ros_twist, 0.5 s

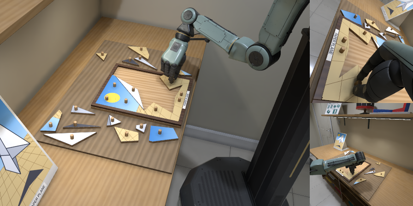R 393 -176 50, 0 0 -100, 61 79 0, 2, tips 19 40 149, 21 71 151, 8 53 81, -13 50 72. Base. Camera 624 994 895, -11 -76 -64, -99 7 8

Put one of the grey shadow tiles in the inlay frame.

twist: {linear: {x: 0.023, y: -0.021, z: 0.056}, angular: {x: 0.00, y: 0.00, z: -0.16}}
gripper: {position: 0.015}
thumb: {thumb_x: 0.001, thumb_y: -0.011, thumb_z: -0.002}
index: {index_x: -0.001, index_y: 0.011, index_z: -0.002}
middle: {middle_x: -0.002, middle_y: 0.000, middle_z: 0.016}
ring: {ring_x: 0.000, ring_y: -0.002, ring_z: 0.015}
cmd_vel: {linear: {x: 0.000, y: 0.000}, angular: {z: 0.000}}
